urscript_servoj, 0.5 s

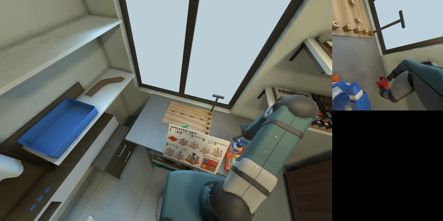R joints 31 55 110 -32 -44, 539 -306 206, 2 -50 -87, 100 4 0, 7, tips 15 31 124, 15 61 125, 7 45 63. Torso joints 843. Base. Camera 14 187 1028, 60 11 -79, 19 -98 0
servoj([0.5461, 0.9683, 1.9254, -0.5587, -0.7596])
rq_move(236)
set_thumb([0.015, 0.031, 0.124])
set_index([0.015, 0.061, 0.125])
set_middle([0.007, 0.045, 0.063])
set_torso([0.843])
set_base([0.000, 0.000, 0.0000])

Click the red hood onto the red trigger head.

servoj([0.7593, 0.8850, 1.9804, -0.5305, -0.7609])
rq_move(255)
set_thumb([0.017, 0.048, 0.118])
set_index([0.018, 0.044, 0.119])
set_base([0.000, 0.000, 0.0003])
